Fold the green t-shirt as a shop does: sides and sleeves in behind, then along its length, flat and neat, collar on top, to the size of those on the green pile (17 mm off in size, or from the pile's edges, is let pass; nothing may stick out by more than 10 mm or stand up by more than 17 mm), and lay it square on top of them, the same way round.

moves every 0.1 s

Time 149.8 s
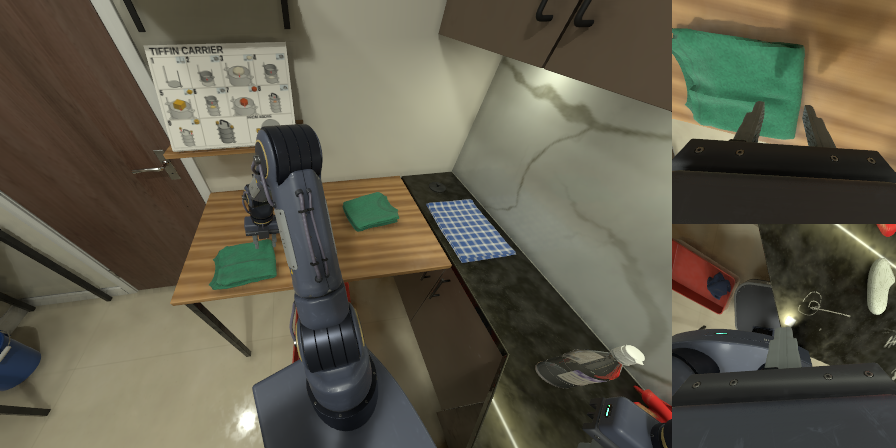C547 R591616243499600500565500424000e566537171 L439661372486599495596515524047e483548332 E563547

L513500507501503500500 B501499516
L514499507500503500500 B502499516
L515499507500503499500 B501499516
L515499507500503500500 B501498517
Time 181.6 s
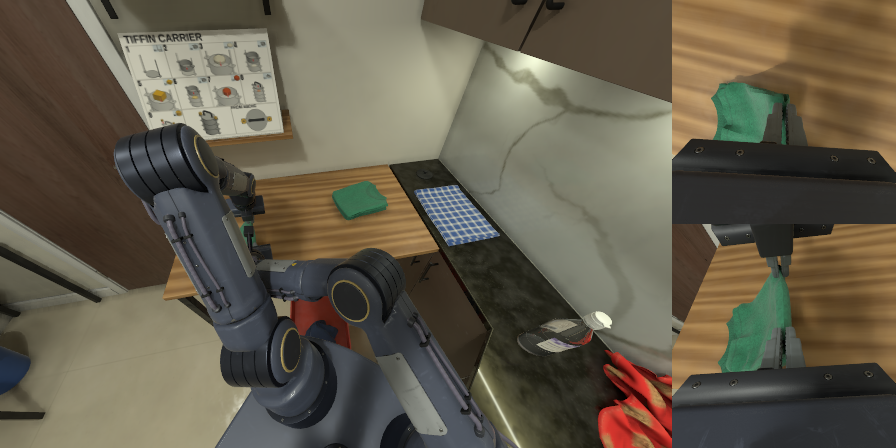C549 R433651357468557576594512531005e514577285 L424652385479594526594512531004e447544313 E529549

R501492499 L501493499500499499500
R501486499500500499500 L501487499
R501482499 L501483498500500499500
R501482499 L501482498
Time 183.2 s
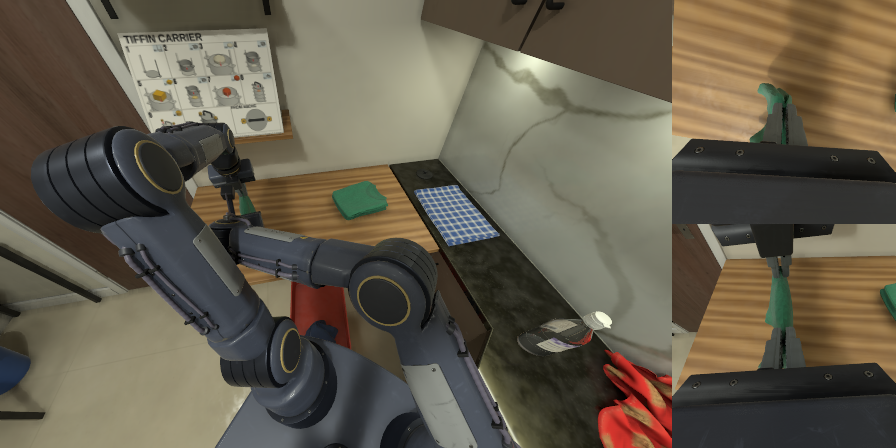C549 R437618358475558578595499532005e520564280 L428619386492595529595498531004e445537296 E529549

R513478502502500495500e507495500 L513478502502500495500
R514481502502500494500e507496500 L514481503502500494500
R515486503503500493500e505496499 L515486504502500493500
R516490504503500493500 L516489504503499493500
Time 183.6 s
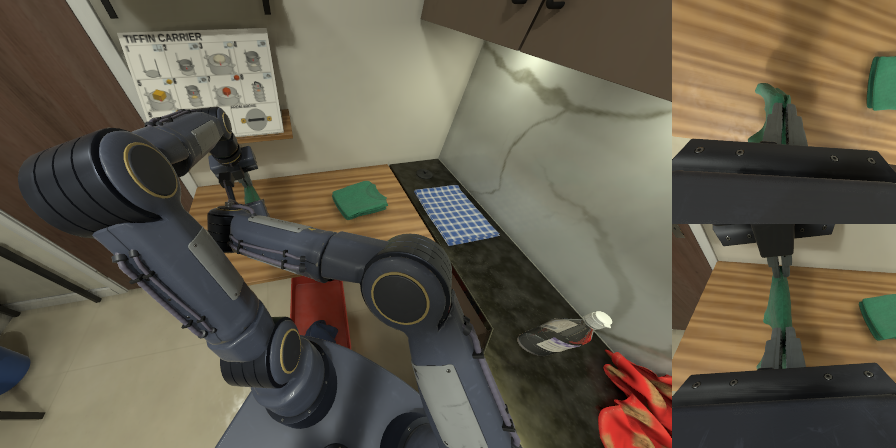C549 R443610360480557580594489532005e524561280 L434612388501595532594489531004e445537294 E529549

R519492506502500493500 L518491505503499493500
R521492506502500493500 L520492506503499493500
R523493507503499493500 L522493507502499492500
R524493508503499493500 L523493508503499492500
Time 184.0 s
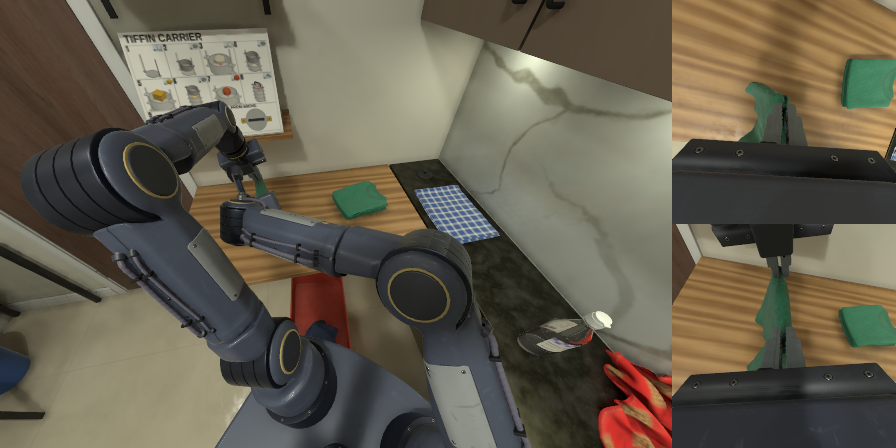C549 R452607364485556581592478532005e528558280 L443609392511593535592477532004e445537294 E529549

R525495509503499492500 L524494509503499492500
R524496509503499492500 L523496508503499492500
R524497509503499492500 L523497509503499493500
R522498509502499493500 L522498509503499493500
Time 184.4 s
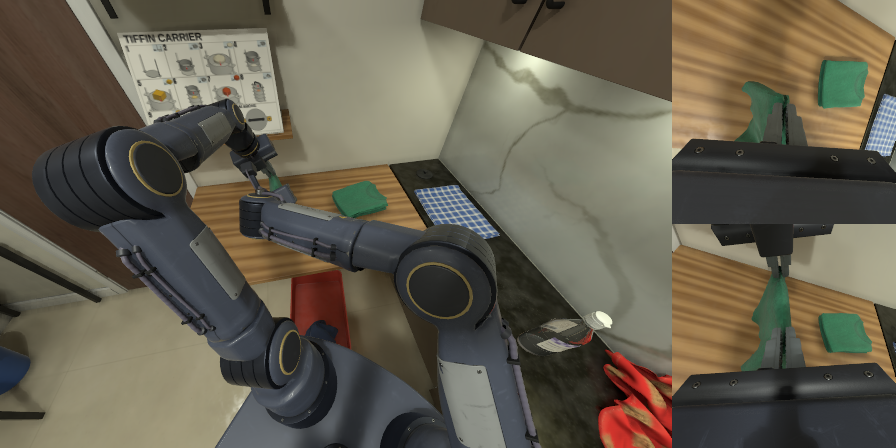C549 R462606368490554583588466533005e533556280 L453607396520590539588466532004e445537296 E529549

R522498509502499493500 L521499509503499493500
R521500509503499493500 L519499509503499493500
R519500509503499493500 L519498509503499493500
R520499510503499494500 L519498510503499493500
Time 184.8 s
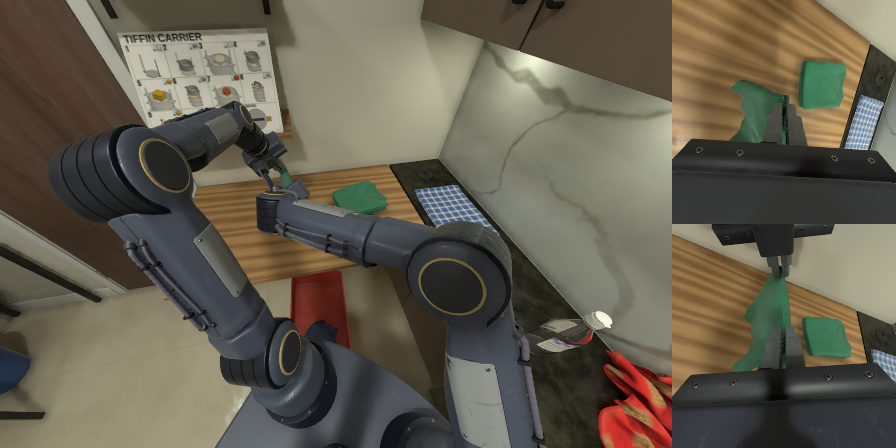C549 R471606373494552585584456533005e536555280 L461607401529585543584456532004e446538299 E529549

R521499510503499494500 L520499510503499493500
R520499510503499494500 L519499510503499494500
R518499511502500494500e507502505 L518499510503499494500
R518499511502500494500e507503506 L518498511503499494500
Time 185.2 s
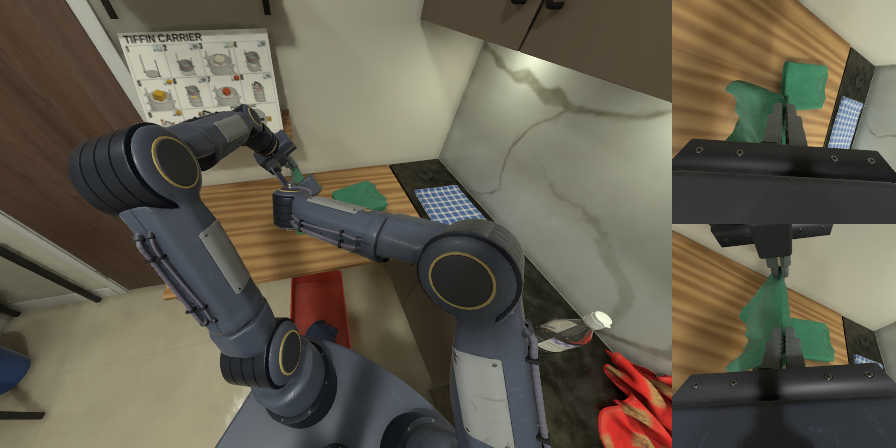C549 R479607378498549587579447532005e540555281 L469608406536581547579447532004e446539302 E529549

R518499511503499494500 L517499511502499494500
R518499510503499494500 L516499510502499494500
R517499510502499494500 L515498510503499494500
R515499510502499495500 L515499510503499495500
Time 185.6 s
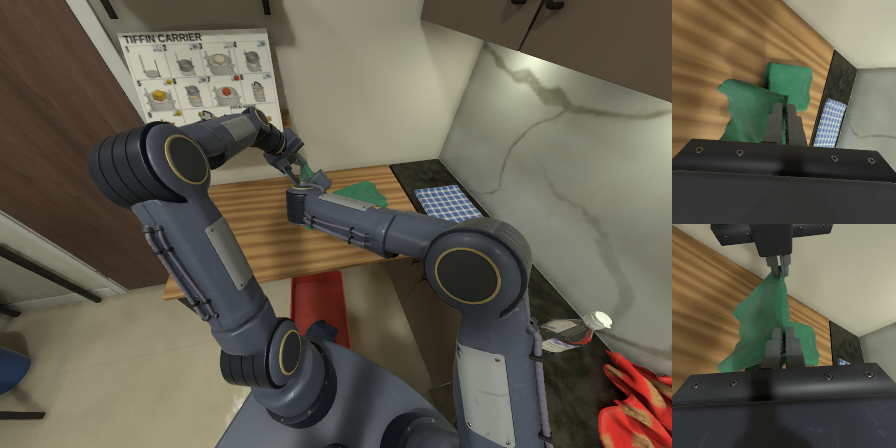C549 R487607383501546589573440531004e542555282 L476608411542576550573439531004e447540306 E529549

R515499510502500495500 L515499510502499495500
R515499510502500496500 L514498510502499495500
R513499509502499496500 L512499509502500496500
R513499509502499496500 L512499508503500496500
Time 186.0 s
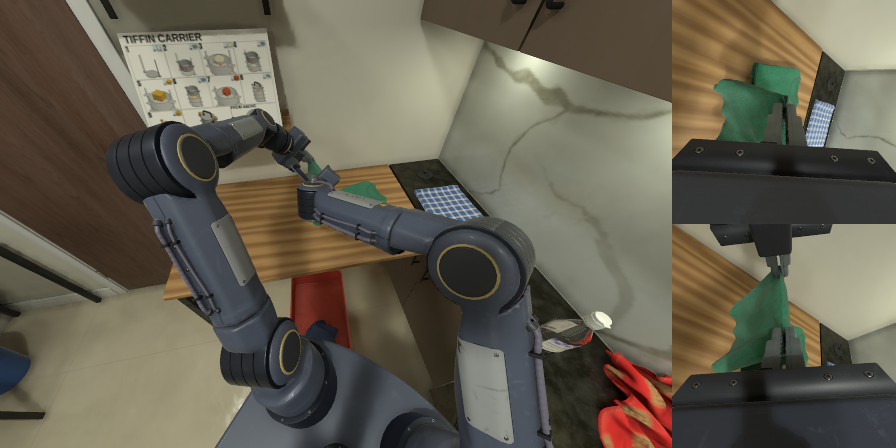C549 R492607388503544590569434530004e544556283 L481608416546572552569434530004e448542310 E529549

R512499508502500496500 L512499508502499496500
R511499507502500496500 L511498507502499496500
R510499507502499497500 L510498507502500497500
R509499506502499497500 L508499506501500497500
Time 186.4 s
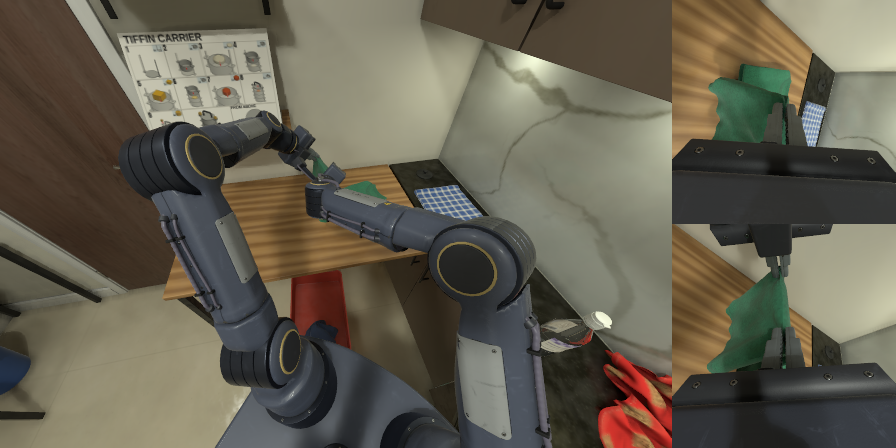C549 R497607392504541591565430529004e545557284 L486608420549568554565430529004e449544313 E529549

R506499503 L506499503
hold
hold
hold
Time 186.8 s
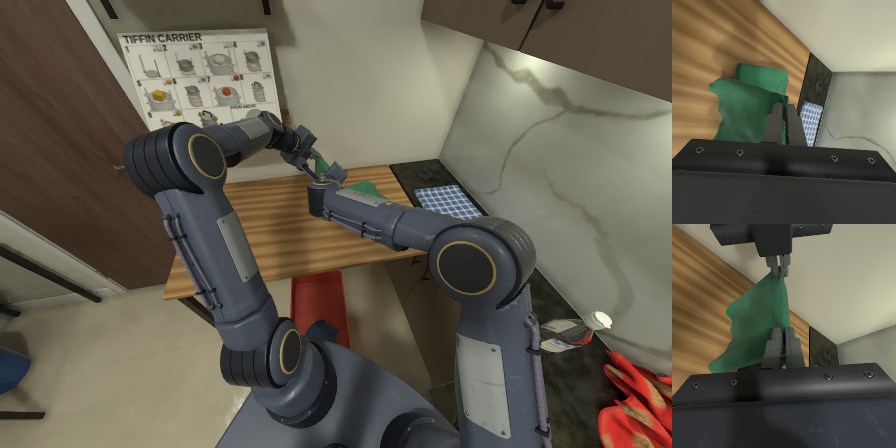C549 R498607393505541591564429528004e545557285 L487608421550567554564429529004e449544314 E529549

hold
hold
hold
hold
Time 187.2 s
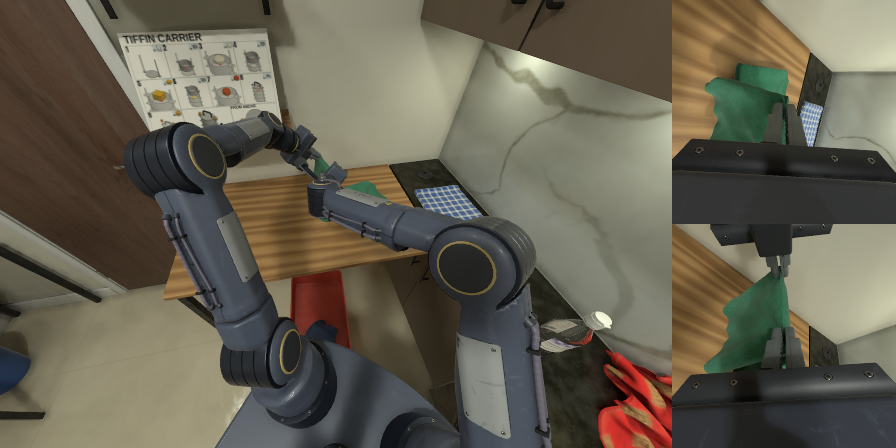C549 R498607393505541591564429528004e545557284 L487608421550567554564429529004e449544314 E529549

hold
hold
hold
hold
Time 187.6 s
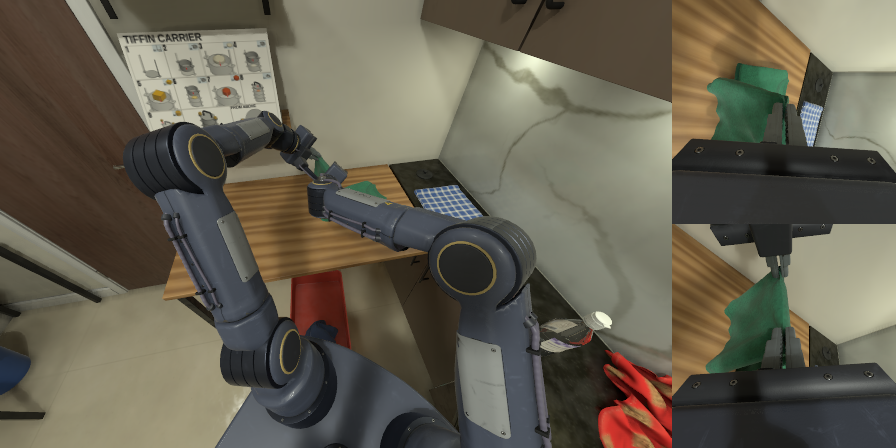C549 R498607393505541591564429528004e545557284 L487608421550567554564429529004e449544314 E529549

hold
hold
hold
hold
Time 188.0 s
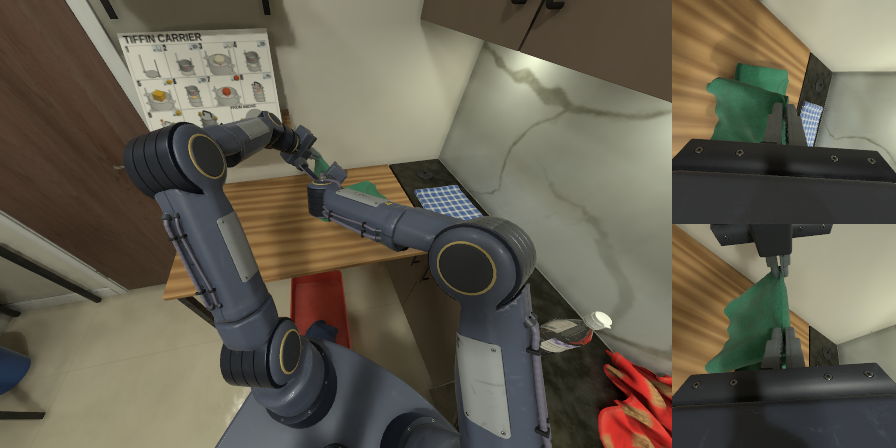C549 R498607393505541591564429528004e545557284 L487608421550567554564429529004e449544314 E529549

hold
hold
hold
hold
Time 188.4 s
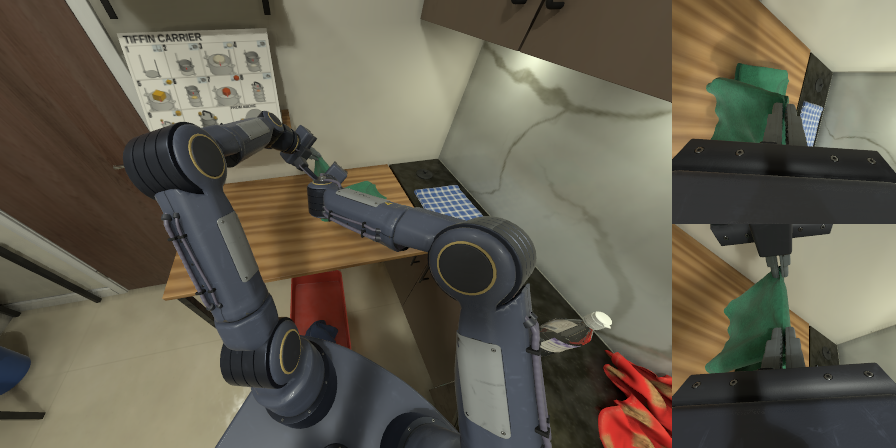C549 R498607393505541591564429528004e545557284 L487608421550567554564429529004e449544314 E529549

hold
hold
R504499501 L504498502501499500500
R507499504501500499500 L507498505502499499500
R510499507501500498500 L510499507502500498500
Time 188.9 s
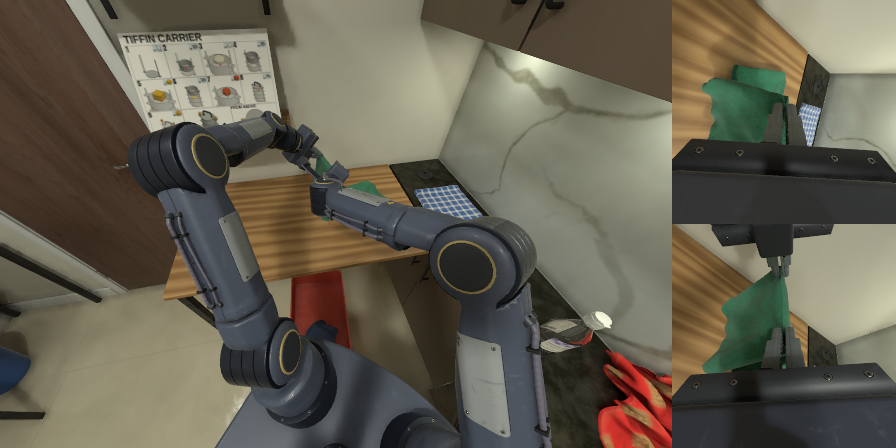C549 R500607395505540591564428528004e546558285 L489608422550566556563428528004e449545315 E529549

R510499508501500497500 L510499508502500498500
R512499509502500497500 L511499509502500497500
R513500510502500497500 L513498510502500497500
R513499510502500497500 L514499511502500497500
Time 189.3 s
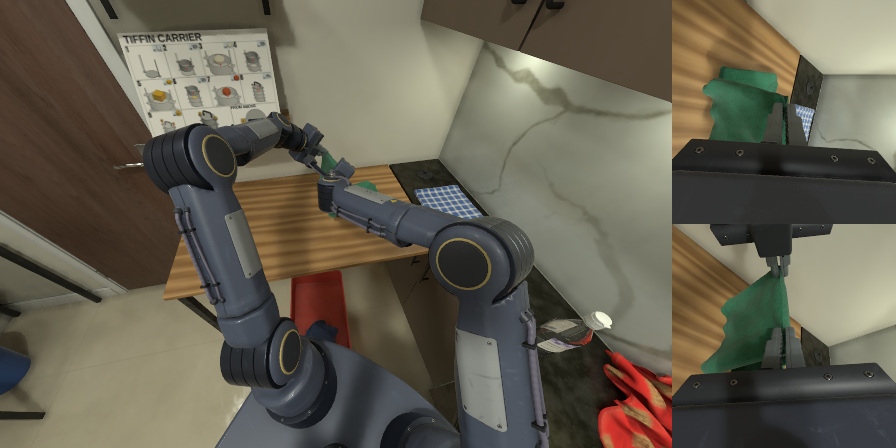C549 R505607400507538592560425527004e547559286 L494608427553563557561425526004e450547319 E529549

R514499511502500497500 L515499511502500496500
R515499511502500496500 L515498511502500496500
R516499512502500496500 L515498511502500496500
R517499512502500496500 L517498512502500496500
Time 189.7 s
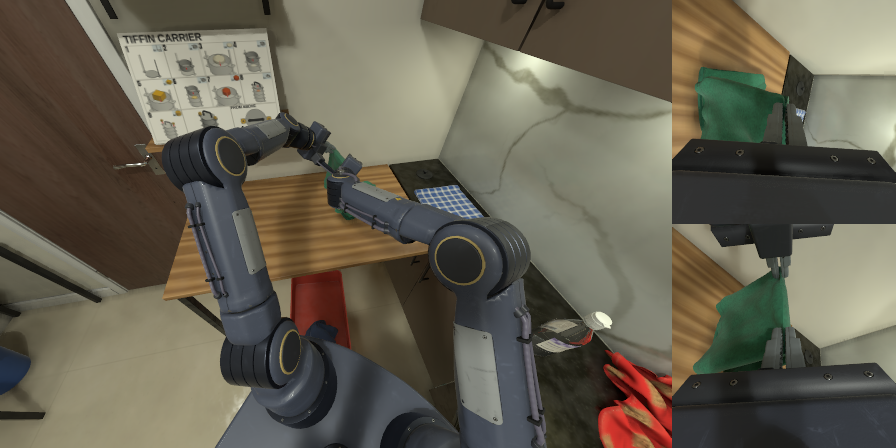C549 R511607405509535593556421525004e548561288 L500608433556558558556421524004e452550324 E529549

R517499512502500496500 L517499513502500496500
R518498512502500496500 L518499513502500496500
R518499512502500496500 L518499512502499496500
R519499512502500496500e507510508 L519498512502499496500
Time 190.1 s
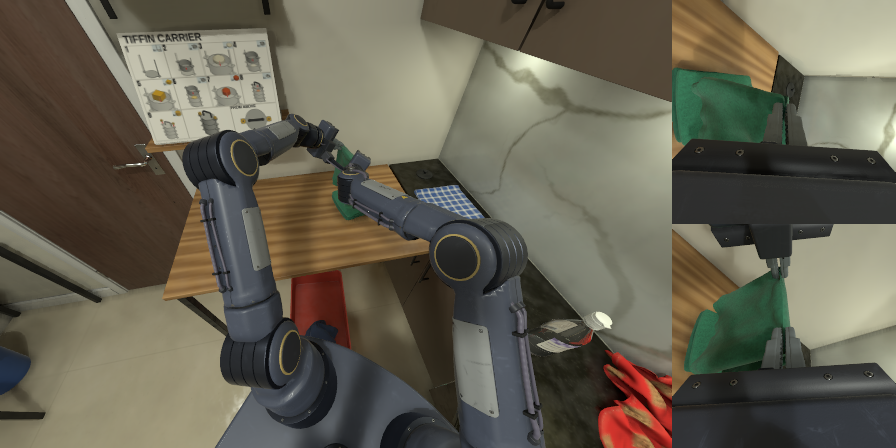C549 R519607411511532594551417523004e549564291 L508608439559553560551417523004e455554329 E529549

R519500512502500496500 L520498513502500496500
R520499512502500496500 L520499512502500496500
R520498512502500496500 L520499512503500495500
R521499512502500496500 L520499512503500495500
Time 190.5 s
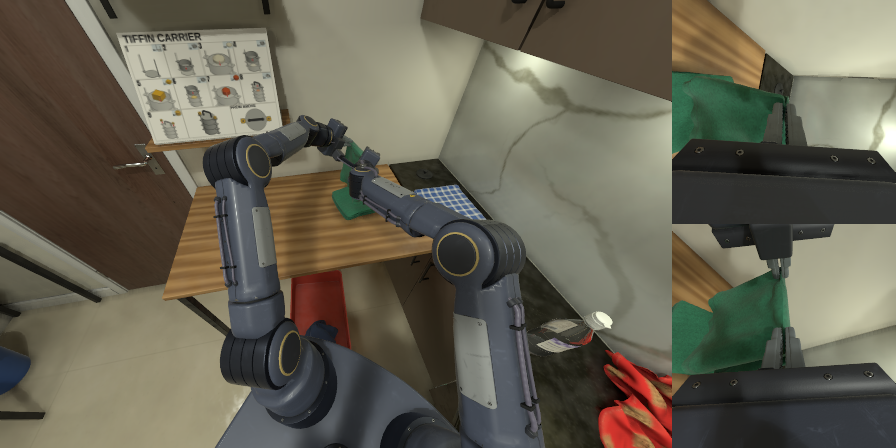C549 R527607417512529595546414521004e552567293 L516608445563548562546413520004e458559335 E529549

R521500512502500496500 L520499512502500496500
R521500511502500496500 L521499511502500496500
R521499511502500496500 L521499511502500496500
R520500510502500496500 L521499511502500496500
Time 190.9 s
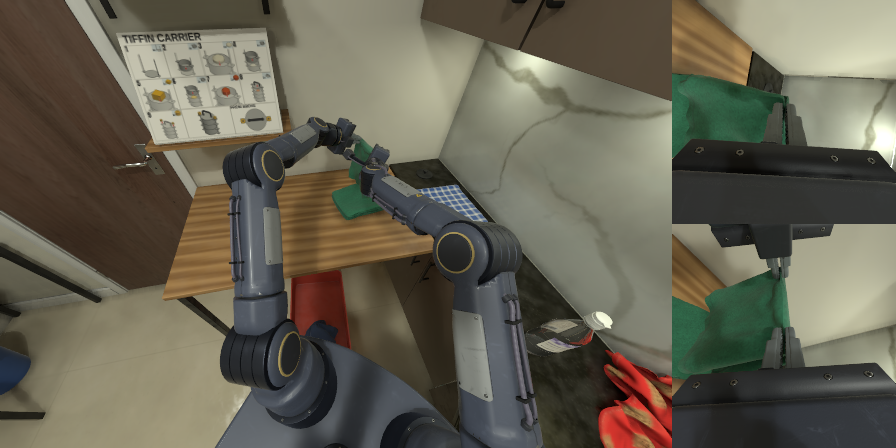C549 R536607423514526596541411519004e554571296 L525608451566543562541411518004e462565340 E529549

R521501510502500497500 L521500510502500496500
R521501510502500497500 L520501510502499497500
R520501509502500497500 L519501510502499497500
R520501508502500497500 L520501509502500497500
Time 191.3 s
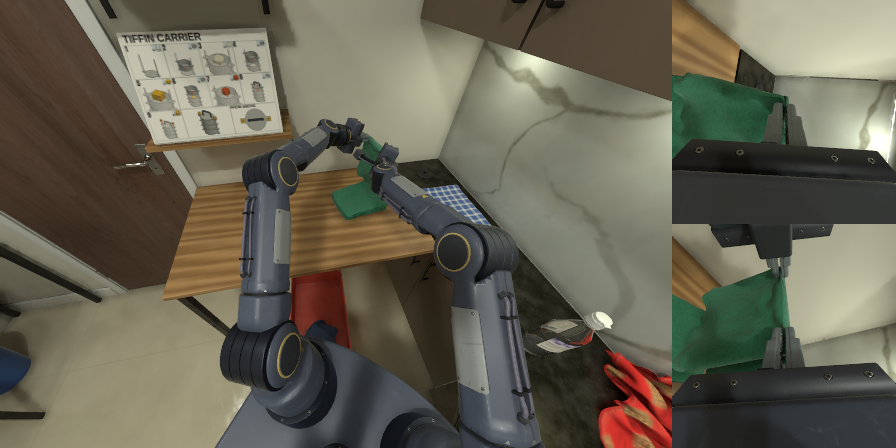C549 R545608428515523596537408516004e557575298 L534609456567538564537408516004e468572345 E529549

R519501508502500497500 L519500508502500497500
R518501508502500497500 L518500508502500497500
R518501507501501497500 L517501507501500497500
R516501506501500497500 L517501506501500497500
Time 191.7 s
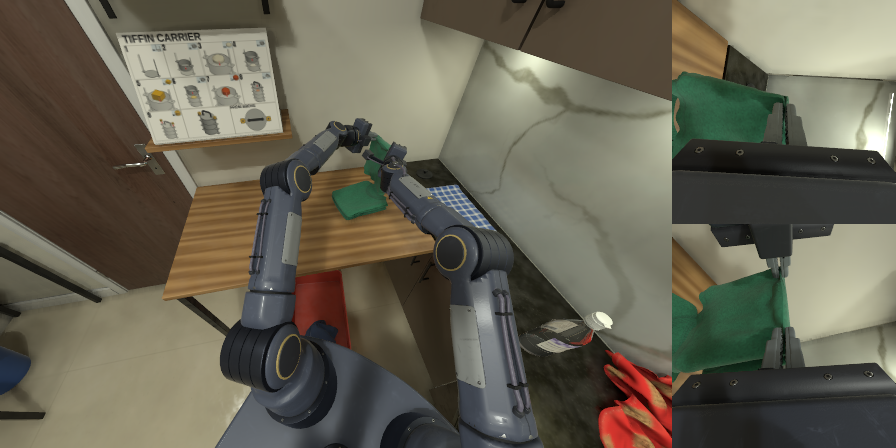C549 R552610432516521596533407515004e559579300 L542610460569534564533407514003e474579348 E529549

R516501505502500497500 L516500506502500497500
R516501505 L515501506
R514501505501500498500 L514501505501500498500
R513500503 L513500504501500498500
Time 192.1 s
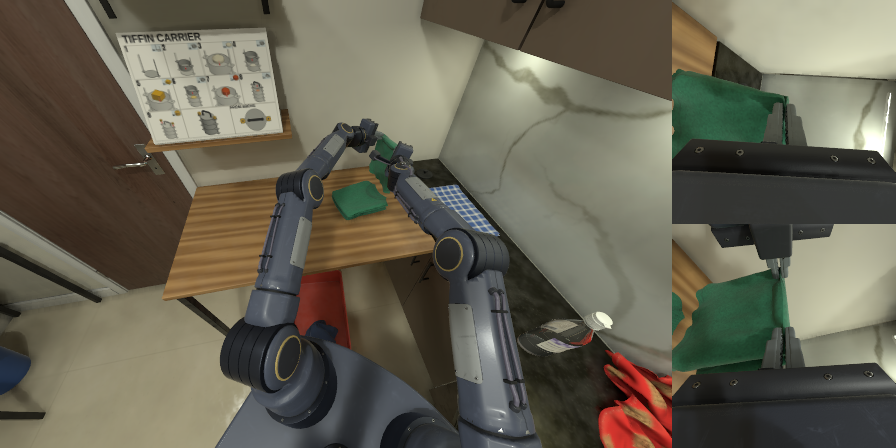C549 R559610436517519597530405513004e560584302 L548611463570531564530405513003e481587351 E529549

R511501502501500499500 L510500502501500498500
R506500500501500499500 L506499500
hold
R500498497
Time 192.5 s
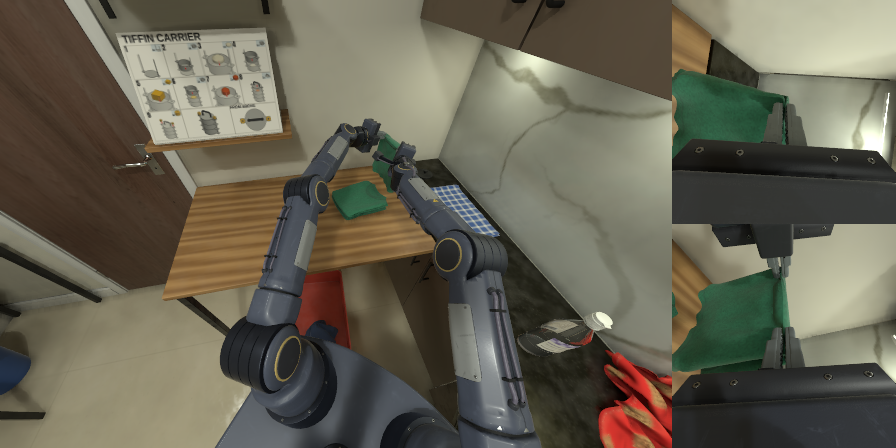C549 R561611436517518597529405512004e561586303 L550611464570530565529405512003e484592351 E529549

hold
hold
hold
L500499497
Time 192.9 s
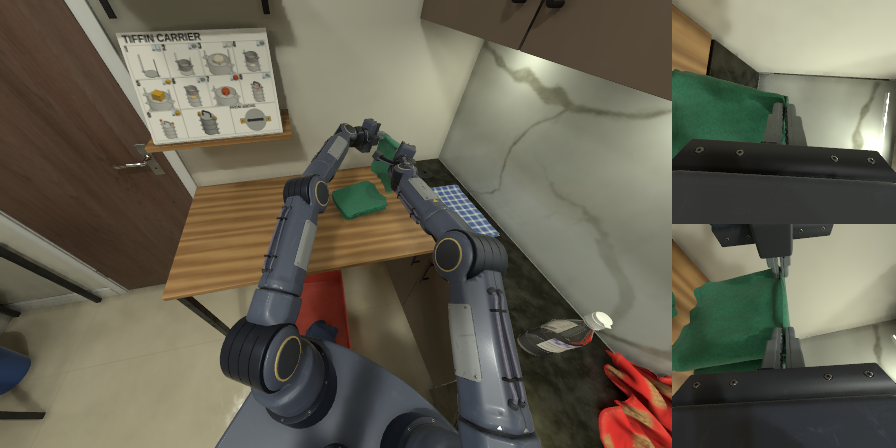C549 R561611436517518597529405512004e561586303 L550611464570530565529405512003e484592351 E529549

L500499496
R501499496
hold
hold
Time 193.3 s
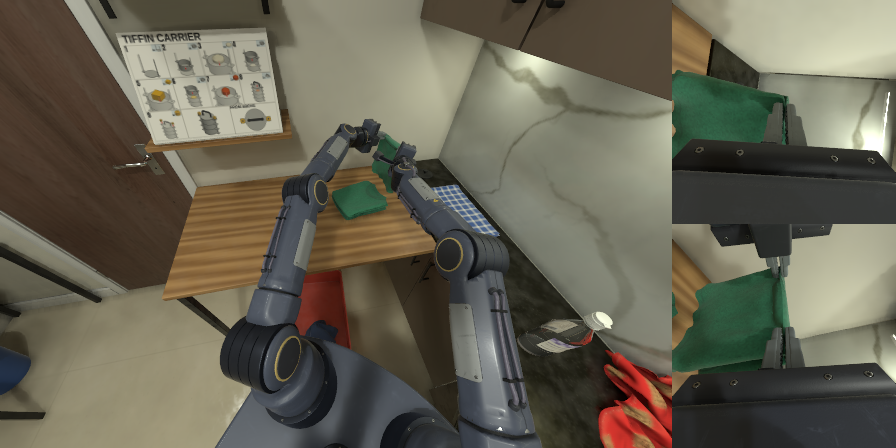C549 R561611436517518597529405512004e561585302 L550611464570530565529405512003e483591351 E529549

R500499498
hold
hold
hold
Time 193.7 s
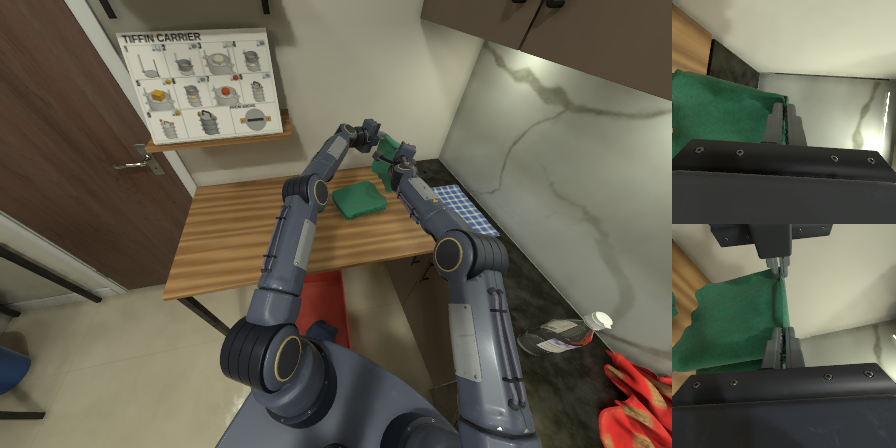C549 R561611436517518597529405512004e561585302 L550611464570530565529405512003e483591351 E529549

hold
hold
hold
hold
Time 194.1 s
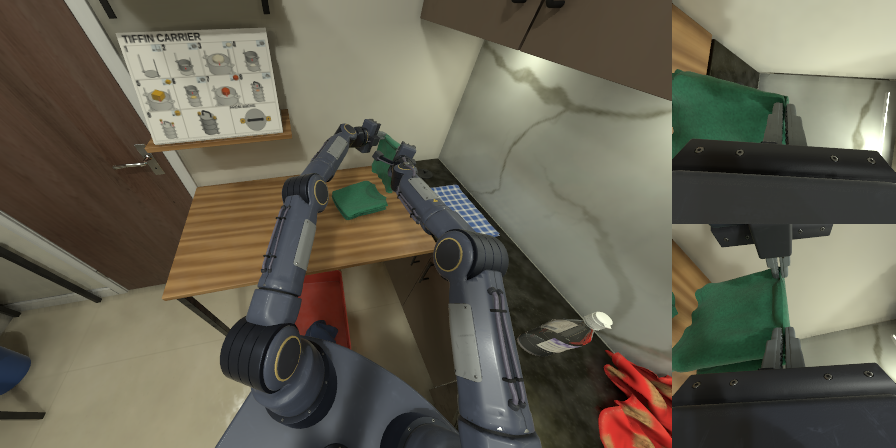C549 R561611436517518597529405512004e561585302 L550611464570530565529405512003e483591351 E529549

hold
hold
hold
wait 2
R500502498 L500501497
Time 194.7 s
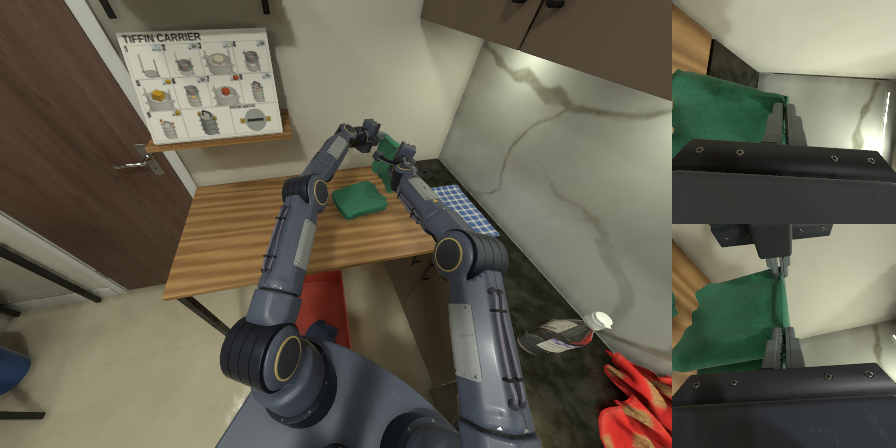C549 R561611436517518597529405512004e561585302 L550611464570530565529405512003e483591351 E529549

R500505498500500499500 L500504498500500499500
R501507498 L500507498
R501507497 L500508497
R501509497 L500508497
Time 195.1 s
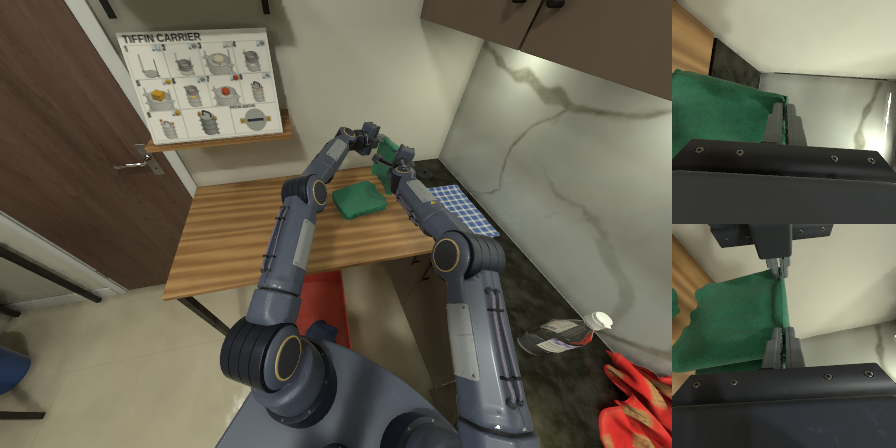C549 R561614436517518597528405513004e561587303 L550614464571529564528405513003e483592352 E529549

R500509497 L499508498
R500509498 L500509498
R500509498 L500510497
R501510497 L500510497
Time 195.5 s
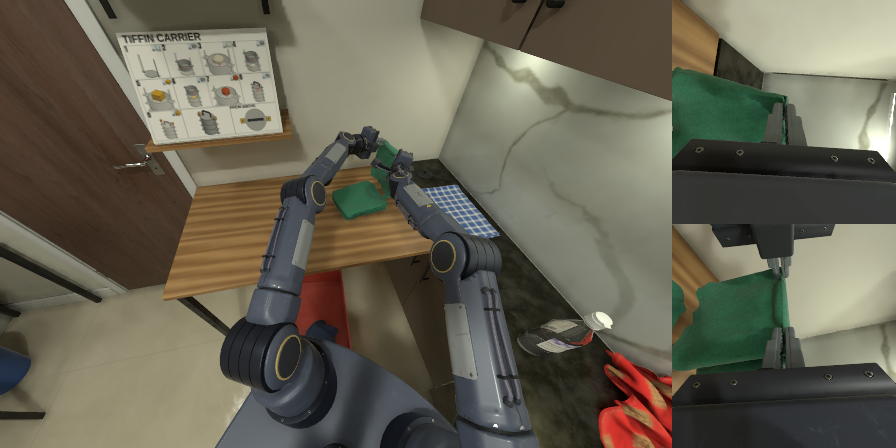C549 R561618437517518597528405513004e560588304 L550619464571529564528405513003e482593352 E529549

R501511497 L500510497
R499512497 L499511497
R498513496 L497513497
R496510495 L495510496
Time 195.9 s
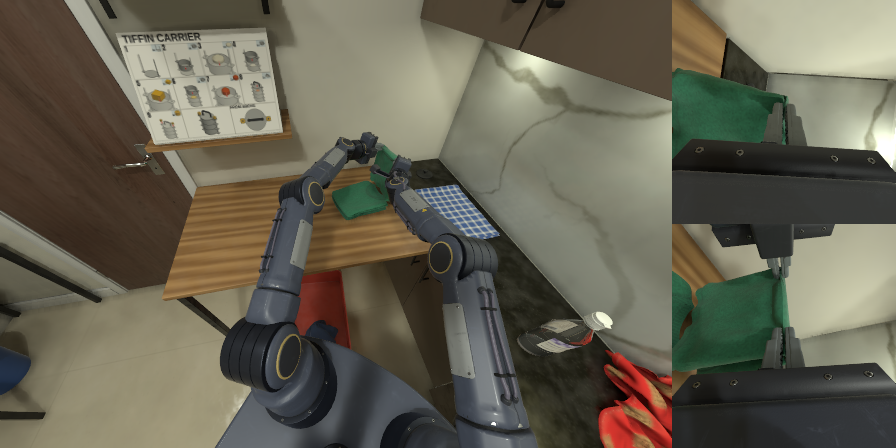C549 R560624436517518597528405513004e560591304 L549624464571529564528405513003e480595353 E529549

R494507495 L493507495
R491503494 L490502493
R488501492 L488501492
R486500491 L487500491
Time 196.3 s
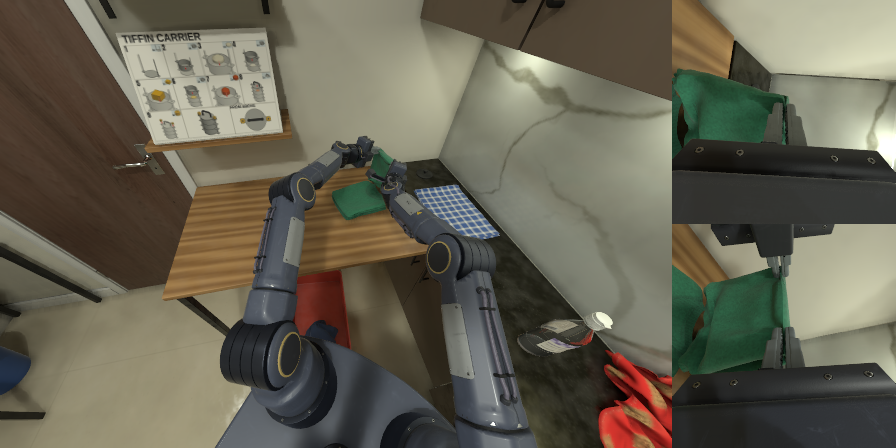C549 R556626434517518597528405513004e559590304 L545626462571529565528405512003e474592353 E529549

R487500492 L487501492
R488502493500500501500 L487501493
R488503492 L487502493500500501500
R488503492500500501500 L487503493
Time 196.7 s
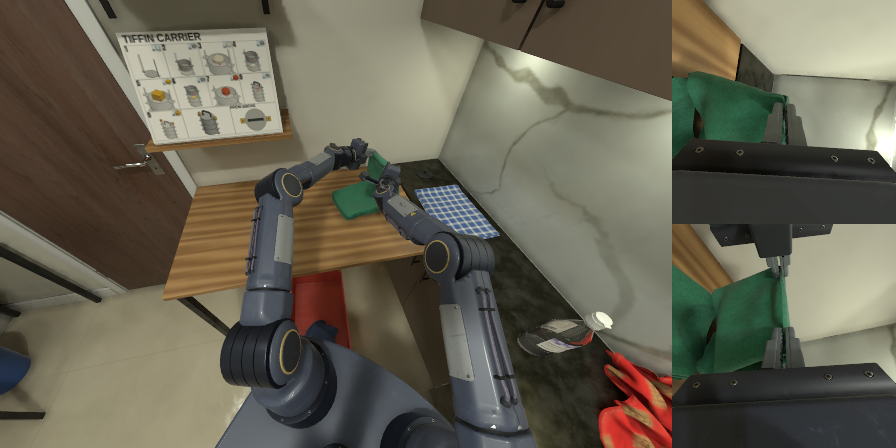C549 R550627432517518597529405513004e557587303 L540628459570530565528405513003e467589352 E529549

R488504493499500501500e498501501 L488504492500500501500
R489504493499500501500 L489504493499500502500
R490505493 L489504493
R489505493500500502500 L489505493500500501500
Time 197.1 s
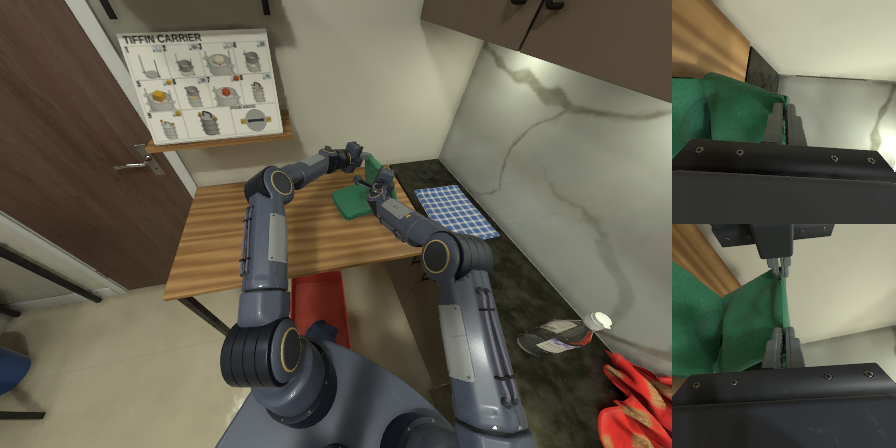C549 R545630430517519597530406514004e556587303 L535630457570532564530406514003e461587351 E529549

R489506493499500502500 L489505493500500501500
R489506493499500502500 L489506494499500502500
R490506494 L490506494
R490506494499500502500 L490506494500500501500
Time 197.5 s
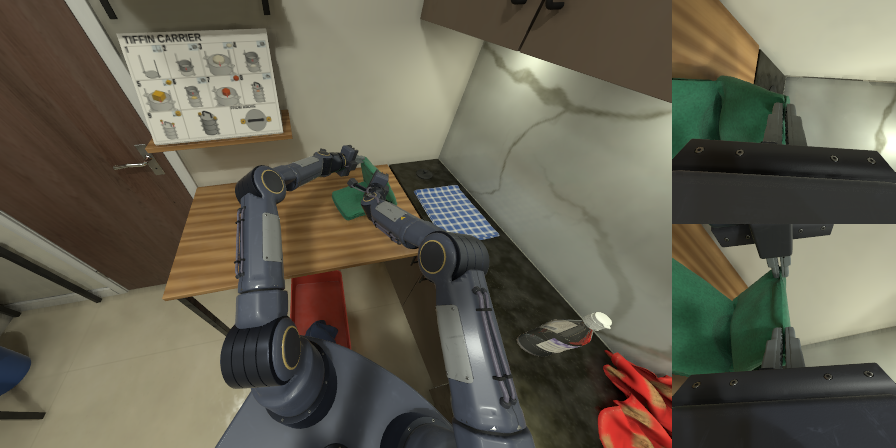C549 R540633427516521596533407515004e554587303 L530633455569534564532406514003e457587351 E529549

R490507494499500502500 L490507494500500501500
R491507494499500502500 L490507494499500502500
R491507494500500502500 L491507494
R491507494500500502500 L492507494499500502500
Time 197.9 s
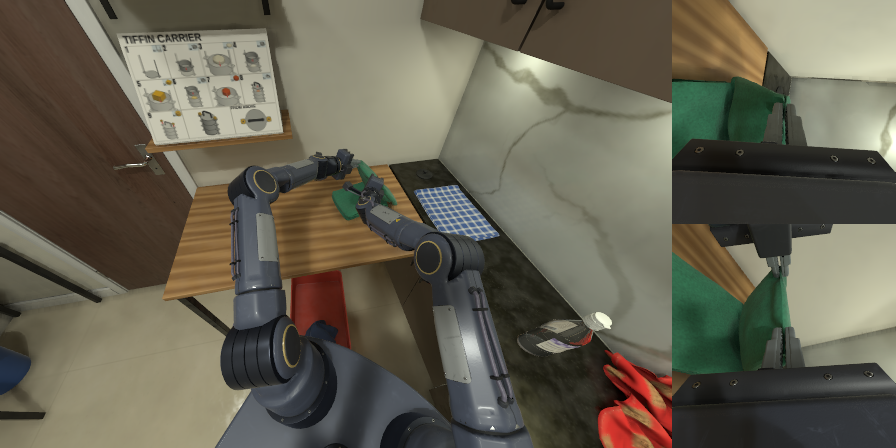C549 R536636426516523596536408516004e553588303 L525637453568536564534407515003e453586350 E529549

R491507494499500502500 L491507494
R492506494 L492506494500500501500
R492506495499500502500 L492506495500500501500
R493506495 L492506495499500502500
